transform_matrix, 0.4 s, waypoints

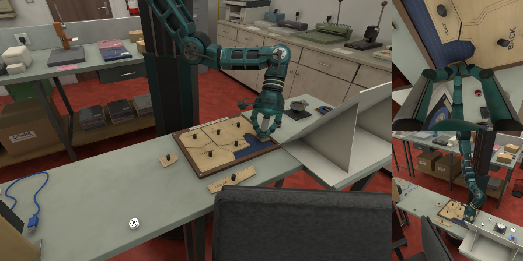R 153 457 33, 0 0 -100, -100 2 0, 6, tips 0 -9 152, 11 6 152, -11 6 152. Base. Camera 750 432 463, -75 -28 -60, -33 94 -3
matrix: -0.018 -1.000 -0.003 0.153 -1.000 0.018 -0.002 0.457 0.003 0.003 -1.000 0.033; gripper: 0.006; thumb: 0.000 -0.009 0.152; index: 0.011 0.006 0.152; middle: -0.011 0.006 0.152
base: 0.000 0.000 0.000

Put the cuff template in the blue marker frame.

matrix: -0.017 -1.000 -0.003 0.148 -1.000 0.017 -0.002 0.456 0.002 0.003 -1.000 0.029; gripper: 0.000; thumb: 0.000 0.004 0.145; index: -0.005 -0.003 0.142; middle: 0.007 -0.003 0.141
